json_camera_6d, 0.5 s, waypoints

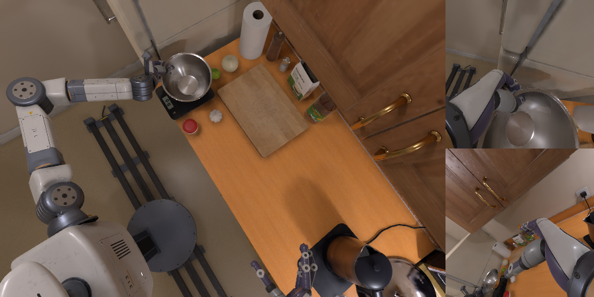R 129 245 584, -28 -88 37, 96 -29 4, 96, tips 15 -12 123, 21 106 124, 4 106 125, -13 107 122, -28 104 102. L -209 -327 1052, 69 -28 67, 69 55 -48, 0, tips 15 -43 123, 21 -55 124, 5 -56 124, -12 -53 121, -28 -55 110. Camera 2018, 2 -18 -98
{"right": {"position": [0.129, 0.245, 0.584], "rotation": [-0.077, -0.364, -0.928, 0.956, -0.292, 0.035], "gripper": 0.096, "thumb": [0.015, -0.012, 0.123], "index": [0.021, 0.106, 0.124], "middle": [0.004, 0.106, 0.125], "ring": [-0.013, 0.107, 0.122], "little": [-0.028, 0.104, 0.102]}, "left": {"position": [-0.209, -0.327, 1.052], "rotation": [0.233, -0.788, -0.570, 0.686, 0.549, -0.478], "gripper": 0.000, "thumb": [0.015, -0.043, 0.123], "index": [0.021, -0.055, 0.124], "middle": [0.005, -0.056, 0.124], "ring": [-0.012, -0.053, 0.121], "little": [-0.028, -0.055, 0.110]}}

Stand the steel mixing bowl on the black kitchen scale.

{"right": {"position": [0.129, 0.245, 0.584], "rotation": [-0.077, -0.364, -0.928, 0.956, -0.292, 0.035], "gripper": 0.096, "thumb": [0.015, -0.012, 0.123], "index": [0.021, 0.106, 0.124], "middle": [0.004, 0.106, 0.125], "ring": [-0.013, 0.107, 0.122], "little": [-0.028, 0.104, 0.102]}, "left": {"position": [-0.213, -0.320, 1.099], "rotation": [0.188, -0.824, -0.534, 0.660, 0.509, -0.553], "gripper": 0.001, "thumb": [0.021, -0.065, 0.112], "index": [0.020, -0.042, 0.119], "middle": [0.005, -0.051, 0.121], "ring": [-0.012, -0.047, 0.119], "little": [-0.028, -0.054, 0.110]}}
